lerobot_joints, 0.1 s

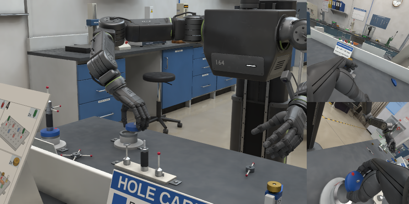R joints 91 44 -106 88 129 -60 -77, 497 -137 68, 0 1 -100, -26 96 1, 49, tips 13 10 105, 18 71 105, 3 71 105, -10 65 102, -23 67 92. L joints 4 53 -7 121 30 -47 98, 547 279 130, 54 -65 -53, -77 -64 0, 81, tips 13 10 103, 18 -89 104, 3 -90 105, -11 -90 102, -24 -88 86. Torso joints 689. Base. Camera 1348 604 416, -76 -60 -24, -62 78 1
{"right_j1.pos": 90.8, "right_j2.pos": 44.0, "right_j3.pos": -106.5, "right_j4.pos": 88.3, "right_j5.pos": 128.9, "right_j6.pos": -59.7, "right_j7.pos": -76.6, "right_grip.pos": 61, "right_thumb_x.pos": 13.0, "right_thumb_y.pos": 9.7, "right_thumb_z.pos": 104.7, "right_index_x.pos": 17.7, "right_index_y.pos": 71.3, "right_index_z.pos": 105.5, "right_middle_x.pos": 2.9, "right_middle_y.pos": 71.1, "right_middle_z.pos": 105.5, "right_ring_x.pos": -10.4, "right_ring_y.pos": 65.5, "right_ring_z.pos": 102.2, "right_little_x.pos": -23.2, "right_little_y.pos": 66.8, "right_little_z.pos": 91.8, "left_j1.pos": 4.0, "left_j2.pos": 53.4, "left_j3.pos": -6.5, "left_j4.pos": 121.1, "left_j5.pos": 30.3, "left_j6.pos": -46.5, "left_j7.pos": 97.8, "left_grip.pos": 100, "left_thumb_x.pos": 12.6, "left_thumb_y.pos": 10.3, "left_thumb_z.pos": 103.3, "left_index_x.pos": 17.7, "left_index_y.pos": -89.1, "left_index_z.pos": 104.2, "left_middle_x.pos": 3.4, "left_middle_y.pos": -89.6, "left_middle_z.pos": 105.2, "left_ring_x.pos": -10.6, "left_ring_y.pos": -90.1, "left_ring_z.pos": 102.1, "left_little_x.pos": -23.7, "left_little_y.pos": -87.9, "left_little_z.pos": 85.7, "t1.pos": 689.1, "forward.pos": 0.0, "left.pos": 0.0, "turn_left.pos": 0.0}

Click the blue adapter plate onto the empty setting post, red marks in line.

{"right_j1.pos": 89.5, "right_j2.pos": 43.3, "right_j3.pos": -105.3, "right_j4.pos": 83.1, "right_j5.pos": 130.5, "right_j6.pos": -67.5, "right_j7.pos": -86.7, "right_grip.pos": 42, "right_thumb_x.pos": 14.0, "right_thumb_y.pos": 30.6, "right_thumb_z.pos": 101.4, "right_index_x.pos": 16.9, "right_index_y.pos": 58.6, "right_index_z.pos": 104.4, "right_middle_x.pos": 3.4, "right_middle_y.pos": 63.4, "right_middle_z.pos": 104.5, "right_ring_x.pos": -10.3, "right_ring_y.pos": 64.9, "right_ring_z.pos": 102.2, "right_little_x.pos": -23.2, "right_little_y.pos": 66.6, "right_little_z.pos": 91.8, "left_j1.pos": 4.1, "left_j2.pos": 53.5, "left_j3.pos": -6.5, "left_j4.pos": 121.1, "left_j5.pos": 30.4, "left_j6.pos": -46.6, "left_j7.pos": 97.8, "left_grip.pos": 100, "left_thumb_x.pos": 12.6, "left_thumb_y.pos": 10.3, "left_thumb_z.pos": 103.3, "left_index_x.pos": 17.8, "left_index_y.pos": -89.0, "left_index_z.pos": 104.3, "left_middle_x.pos": 3.4, "left_middle_y.pos": -89.5, "left_middle_z.pos": 105.3, "left_ring_x.pos": -10.6, "left_ring_y.pos": -90.1, "left_ring_z.pos": 102.1, "left_little_x.pos": -23.7, "left_little_y.pos": -87.9, "left_little_z.pos": 85.7, "t1.pos": 688.0, "forward.pos": -0.1, "left.pos": 0.1, "turn_left.pos": 0.0}
